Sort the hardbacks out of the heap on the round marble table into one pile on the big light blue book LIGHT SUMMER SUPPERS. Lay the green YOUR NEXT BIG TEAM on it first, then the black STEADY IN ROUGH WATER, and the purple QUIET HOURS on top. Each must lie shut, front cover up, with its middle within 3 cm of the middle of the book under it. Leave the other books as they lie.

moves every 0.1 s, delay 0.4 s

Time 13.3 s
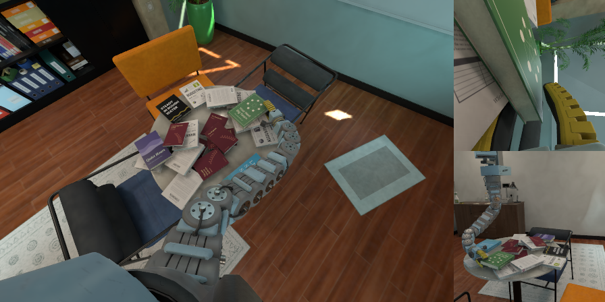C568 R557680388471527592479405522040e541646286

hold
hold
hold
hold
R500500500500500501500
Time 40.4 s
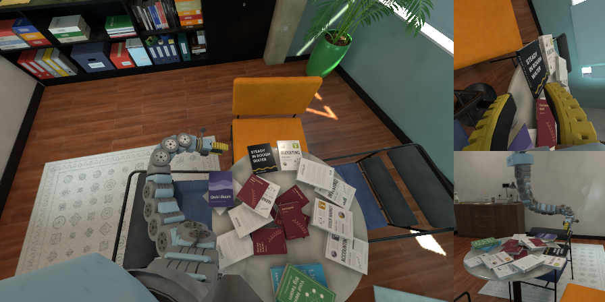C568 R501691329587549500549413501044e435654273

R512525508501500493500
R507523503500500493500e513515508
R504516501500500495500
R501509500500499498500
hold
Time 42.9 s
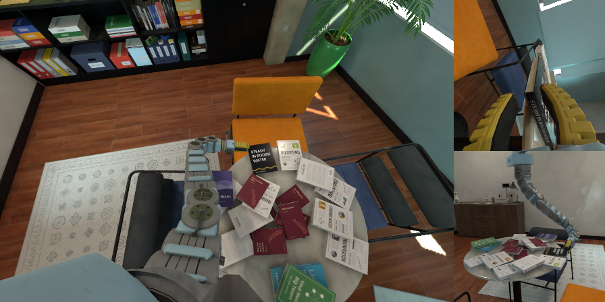C568 R533715339598519496519402500036e466665299

hold
hold
R500500500500500500464
hold
hold
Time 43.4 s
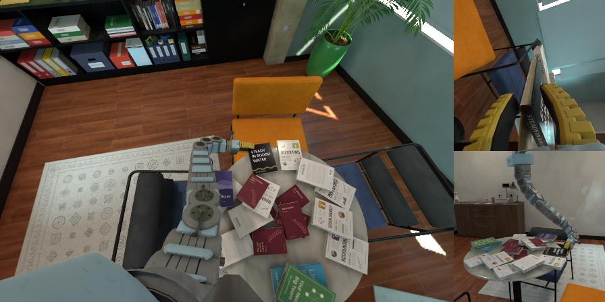C568 R539715339598518496518402500036e470666298

hold
hold
hold
hold
hold
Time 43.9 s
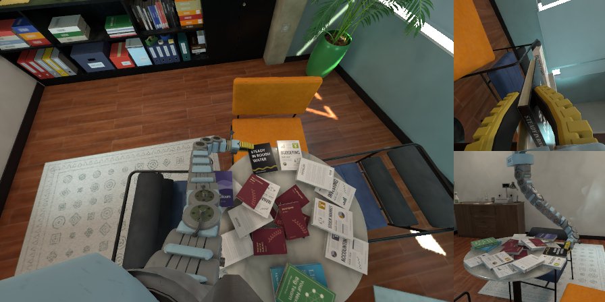C568 R539714339598517496517402499013e470666298

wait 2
R501501500
R503497502500500500500
R505491506500500499500
R504479506499500497500
R502468504500499494500
R500461498500499491500
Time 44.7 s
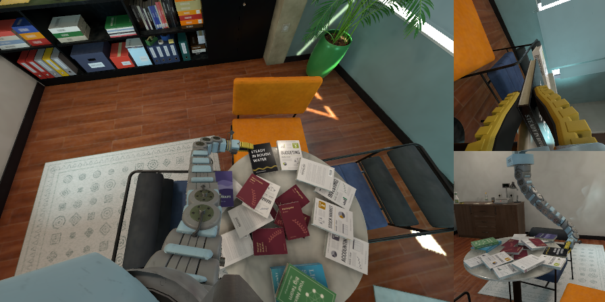C568 R539714339598517496517401499012e470666298

R500454499499500488500
R500455503499500488500
R500463502499500490500
R500473500499500493500
R500482501499500495500
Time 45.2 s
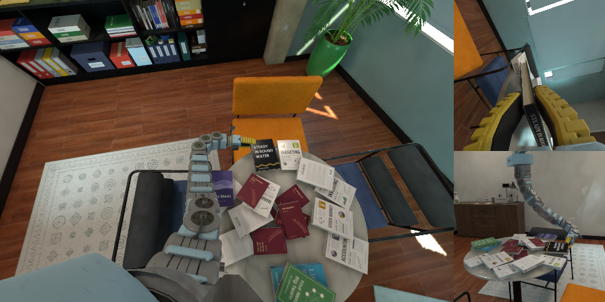C568 R540695341600507496507400499013e467669292

R501491501
R500497501
R500499501
hold
hold
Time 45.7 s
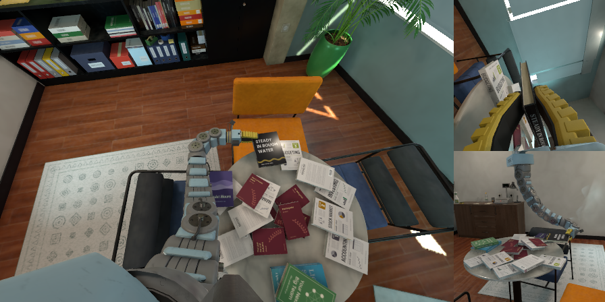C568 R540682341600496496496400500013e466669290

R501500500499500499500
R501499497
R501499490499502499500
R502500480499505499500
R504499472500507499500
R505498462500509500500
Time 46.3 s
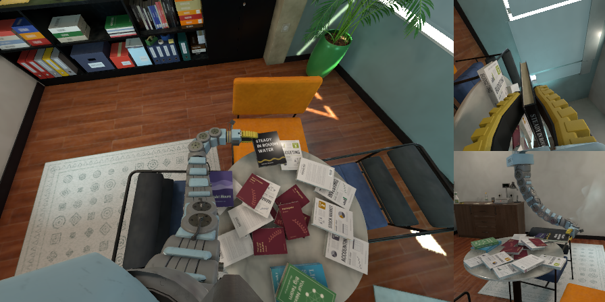C568 R541682341600496496496400500013e466669289

R505499453499512500500
R506499449499513499500e503510479
R507499448499513500500e504510478
R507500446500514500500e501506481
R508500447500514500500e498502485
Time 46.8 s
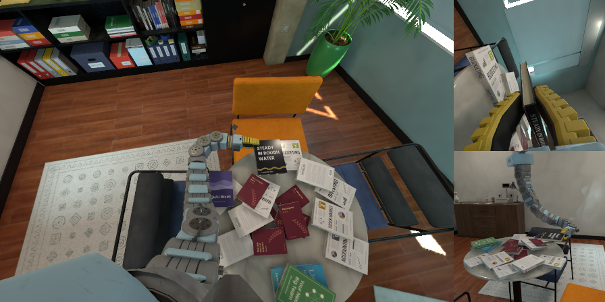C568 R542682325599497484497400501013e465673281

R510500448499514500500e496499487
R512500448499514500500e497497490
R513500449499514500500e500496492
R513500448499515500500e504498492
R515500449500515500500e508499494
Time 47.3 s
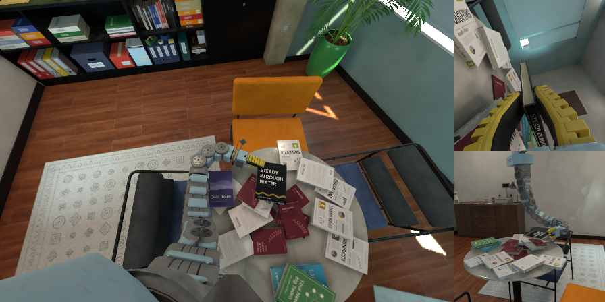C568 R546682296591498459498400500013e464675270

R517500449500515500500e512500494
R518501450500514500500
R521500452500514500500
R523500453500515501500
R525500454500515501500
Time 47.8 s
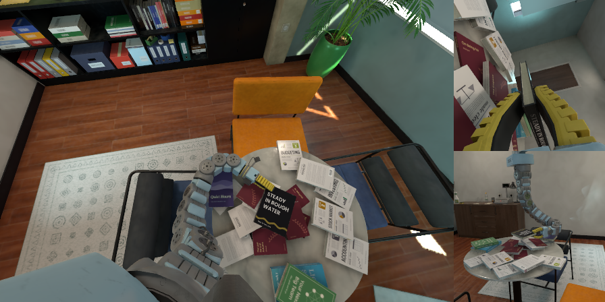C568 R553682266577500436499400500013e467674265

R526501454500514501500
R528501455500514501500
R529502457500514501500
R530502459500513500500
R530503460501513500500
